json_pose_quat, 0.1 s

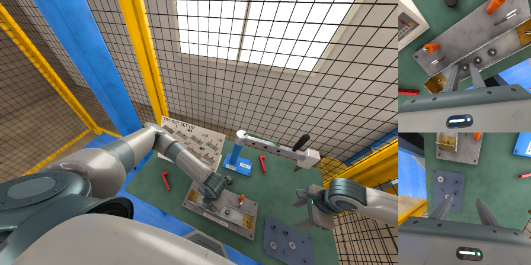R 407 -304 1012, 0 1 -100, 100 -1 0, 72. L 327 53 919, 0 0 -100, -39 -92 0, 32. Base. Camera 129 29 1668, 63 27 -73, 39 -92 0
{"right": {"position": [0.407, -0.304, 1.012], "rotation": [0.003, -0.711, -0.703, -0.001], "gripper": 0.072}, "left": {"position": [0.327, 0.053, 0.919], "rotation": [0.001, -0.980, 0.201, -0.002], "gripper": 0.032}, "base": [0.000, 0.000, 0.000]}

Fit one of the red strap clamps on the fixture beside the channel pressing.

{"right": {"position": [0.407, -0.305, 1.012], "rotation": [0.002, -0.711, -0.703, -0.002]}, "left": {"position": [0.326, 0.052, 0.923]}}
